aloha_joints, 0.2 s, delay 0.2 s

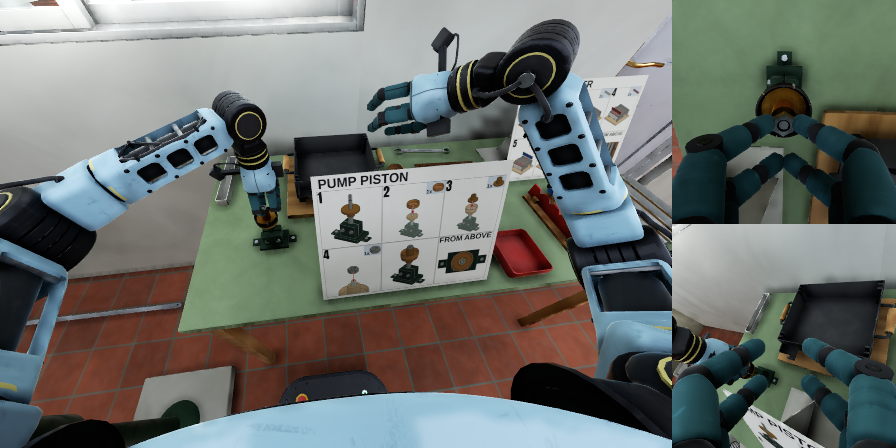R joints 52 47 -24 117 -106 78 -52, 534 -138 1141, 58 57 -58, 37 -82 -44, 30, tips 19 -23 131, 19 23 131, -19 23 131, -19 -23 131. L joints 81 30 -79 87 82 -96 -122, 513 111 948, 0 0 -100, 100 3 0, 12, tips 19 14 130, 19 -15 130, -19 -7 127, -19 7 127. Torso joints 681. Base. Camera 126 -8 1374, 60 -6 -80, -10 -99 0
[1.421, 0.515, -1.375, 1.515, 1.436, -1.681, -2.131, 0.11, 0.019, 0.014, 0.130, 0.019, -0.015, 0.130, -0.019, -0.007, 0.127, -0.019, 0.007, 0.127, 0.906, 0.813, -0.421, 2.047, -1.850, 1.356, -0.913, 0.27, 0.019, -0.023, 0.131, 0.019, 0.023, 0.131, -0.019, 0.023, 0.131, -0.019, -0.023, 0.131, 0.681, 0.000, 0.000, 0.000]

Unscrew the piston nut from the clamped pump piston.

[1.407, 0.497, -1.341, 1.438, 1.410, -1.698, -1.166, 0.00, 0.019, 0.006, 0.127, 0.019, -0.002, 0.125, -0.019, -0.003, 0.126, -0.019, 0.003, 0.126, 0.906, 0.813, -0.421, 2.047, -1.849, 1.355, -0.913, 0.28, 0.019, -0.023, 0.131, 0.019, 0.024, 0.131, -0.019, 0.024, 0.131, -0.019, -0.023, 0.131, 0.682, 0.000, 0.000, 0.000]
